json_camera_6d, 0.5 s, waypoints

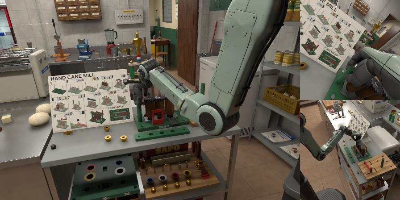R -58 17 1029, -5 87 48, -21 -48 85, 12, tips 19 41 148, 31 72 149, 7 72 150, -13 52 68. Camera 515, -5 -92 -39
{"arm": {"position": [-0.058, 0.017, 1.029], "rotation": [-0.977, 0.059, -0.206, -0.209, -0.482, 0.851], "gripper": 0.012, "thumb": [0.019, 0.041, 0.148], "index": [0.031, 0.072, 0.149], "middle": [0.007, 0.072, 0.150], "ring": [-0.013, 0.052, 0.068]}}

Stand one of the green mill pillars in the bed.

{"arm": {"position": [-0.057, 0.017, 1.029], "rotation": [-0.977, 0.059, -0.205, -0.208, -0.482, 0.851], "gripper": 0.014, "thumb": [0.019, 0.040, 0.148], "index": [0.031, 0.073, 0.149], "middle": [0.007, 0.073, 0.150], "ring": [-0.013, 0.052, 0.068]}}
